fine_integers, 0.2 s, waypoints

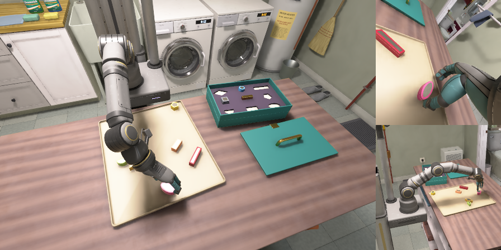R 659 56 917, 0 0 -100, 72 69 0, 61, tips 13 2 104, 20 76 106, 6 76 105. Base. Camera 901 40 1478, -61 21 -76, 30 95 2
65914,5616,91674,-12286,-28873,50,6112,1281,249,10443,2044,7633,10579,553,7608,10548,0,0,0

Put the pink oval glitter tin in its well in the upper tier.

65926,5676,91222,-12281,-28871,51,6136,1286,240,10443,2041,7654,10578,548,7629,10549,4,9,1
